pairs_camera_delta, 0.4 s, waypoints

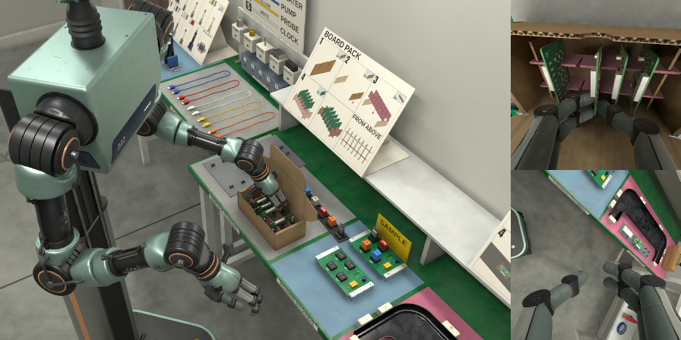R -21 294 1246, 49 64 60, 83 -14 -54, 20, tips 0 -19 145, 12 18 146, -12 18 146. L 72 104 1794, 38 62 69, -51 -48 72, 2, tips 0 9 145, 12 -10 146, -12 -10 146. Base. Camera 1341, 0 -75 -67

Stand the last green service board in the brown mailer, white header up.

R: position x=+0 y=+0 z=+0 rotation rx=+0.0 ry=+0.0 rz=+0.0 grip=+1 thumb thumb_x=+0 thumb_y=+0 thumb_z=+0 index index_x=+0 index_y=+0 index_z=+0 middle middle_x=+0 middle_y=+0 middle_z=+0 | L: position x=-13 y=-30 z=-13 rotation rx=+0.0 ry=-2.7 rz=-2.3 grip=+1 thumb thumb_x=+0 thumb_y=+1 thumb_z=+0 index index_x=+0 index_y=-1 index_z=+0 middle middle_x=+0 middle_y=-1 middle_z=+0 | base forward=+0 left=+0 turn_left=+0.0
